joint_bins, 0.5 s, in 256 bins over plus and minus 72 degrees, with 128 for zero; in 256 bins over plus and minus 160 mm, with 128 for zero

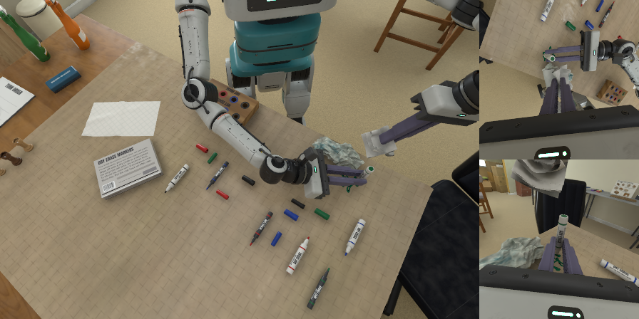R joints 58 7 -65 52 -57 46 -80, 579 158 918, 9 95 -30, 100 -9 0, 16. L joints 93 35 -72 66 105 -103 35, 540 184 1066, -11 -34 -93, -2 -94 34, 7. Torso joints 370. Camera 807 -160 1598, -43 -2 -90, 10 99 -7

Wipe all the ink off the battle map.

132 133 129 136 129 128 137 0 128 128 128 128 128 128 128 14 128
